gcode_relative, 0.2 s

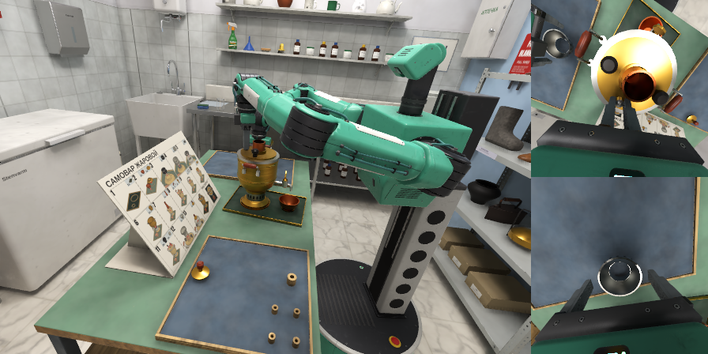R 563 -237 81, 0 0 -100, -98 21 0, 102. L 607 -11 239, -1 0 -100, -15 99 0, 14. Base. Camera 557 852 541, -3 -90 -44, -100 0 8

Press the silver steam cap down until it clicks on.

T1 G91 G1 X-0.2 Y0.6 Z-11.7
T2 G91 G1 X0.7 Y-0.4 Z-1.2 A0.0 B0.0 C0.0 S0.0
